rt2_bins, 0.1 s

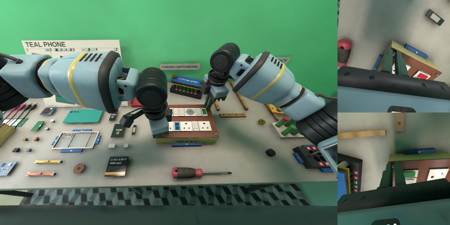R 572 -173 64, 0 0 -100, -98 -19 0, 7. L 426 38 64, 0 0 -100, 96 29 0, 8. Base. Head 0 50. Camera 204 0 448, 64 0 -77, 0 -100 0

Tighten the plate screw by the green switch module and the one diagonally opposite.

0 128 128 128 128 128 128 254 128 128 128 128 128 128 254 128 128 128 128 128
